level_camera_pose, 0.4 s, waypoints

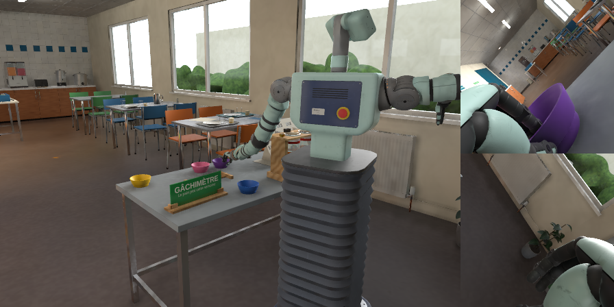R 936 249 1510, 0 100 0, 57 0 82, 26, tips 13 21 104, 18 59 105, 3 59 105. L -30 591 2039, -31 88 37, 55 48 -68, 2, tips 13 -30 104, 15 -45 105, 4 -45 105. Base. Camera 621, 0 25 97, 100 1 0
R734562628500600500557500582026t500500500i500500500m500500500 L492648760469588537555548432002t500500500i500500500m500500500 B500500500

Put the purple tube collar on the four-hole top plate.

L492641760469588537555548432000t503474487i501516492m500510495
